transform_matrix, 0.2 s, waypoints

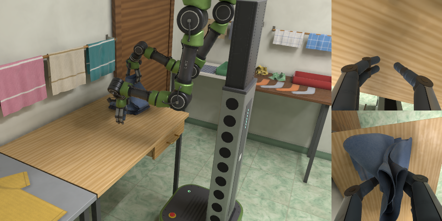R 598 -102 997, -8 0 -100, -100 5 8, 10, tips 0 -13 143, 12 14 145, -12 14 145. L 469 216 882, 0 0 -100, 23 -97 0, 30, tips 0 24 146, 12 -23 147, -12 -23 146. Base. Camera -423 1458 1631, 41 -82 -41, -89 -46 5
right matrix: -0.048 -0.996 -0.079 0.598 -0.999 0.048 0.000 -0.102 0.004 0.079 -0.997 0.997; gripper: 0.010; thumb: 0.000 -0.013 0.143; index: 0.012 0.014 0.145; middle: -0.012 0.014 0.145
left matrix: 0.974 0.227 -0.002 0.469 0.227 -0.974 0.002 0.216 -0.002 -0.003 -1.000 0.882; gripper: 0.030; thumb: 0.000 0.024 0.146; index: 0.012 -0.023 0.147; middle: -0.012 -0.023 0.146
base: 0.000 0.000 0.000

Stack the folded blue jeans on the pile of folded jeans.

right matrix: -0.033 -0.995 -0.094 0.619 -0.999 0.033 0.007 -0.101 -0.004 0.095 -0.996 0.979; gripper: 0.000; thumb: 0.000 0.008 0.132; index: 0.012 -0.004 0.137; middle: -0.012 -0.003 0.138
left matrix: 0.974 0.227 -0.002 0.468 0.227 -0.974 0.002 0.216 -0.002 -0.003 -1.000 0.882; gripper: 0.031; middle: -0.012 -0.023 0.147
